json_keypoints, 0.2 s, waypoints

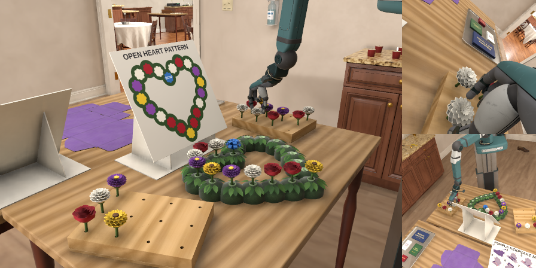R 397 -416 94, 0 0 -100, 61 -80 0, 33, tips 15 13 124, 15 80 125, 6 44 74. Camera 490 875 506, 9 -92 -38, -100 -9 -1
{"arm": {"points": [396.3, -415.8, 213.6, 380.4, -394.8, 93.6, 412.8, -437.3, 93.7], "thumb": [14.7, 13.1, 124.2], "index": [14.9, 79.6, 125.3], "middle": [6.4, 43.6, 73.7]}}

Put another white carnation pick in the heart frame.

{"arm": {"points": [396.2, -415.7, 208.5, 381.9, -396.8, 88.4, 411.3, -435.4, 88.6], "thumb": [14.7, 16.1, 124.2], "index": [14.8, 74.6, 125.3], "middle": [6.4, 43.9, 73.2]}}
